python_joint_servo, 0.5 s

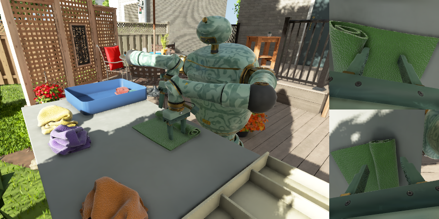R joints 119 26 -88 133 -127 113 156, 409 -71 875, 20 -2 -98, -98 -6 -20, 65. L joints 112 31 -94 109 130 -107 23, 491 104 820, -7 1 -100, 100 2 -7, 60. Torso joints 152. Base. Camera 975 620 1232, -58 -72 -39, -78 62 1
right.servo_j([2.074, 0.453, -1.537, 2.315, -2.218, 1.980, 2.717])
right.gripper.move(0.065)
left.servo_j([1.958, 0.540, -1.648, 1.904, 2.262, -1.861, 0.395])
left.gripper.move(0.060)
torso.move(0.152)
base.move(0.000, 0.000, 0.000)

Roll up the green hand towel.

right.servo_j([2.064, 0.432, -1.555, 2.329, -2.262, 1.978, 2.768])
right.gripper.move(0.062)
left.servo_j([2.072, 0.589, -1.631, 2.101, 2.225, -1.849, 0.531])
left.gripper.move(0.057)
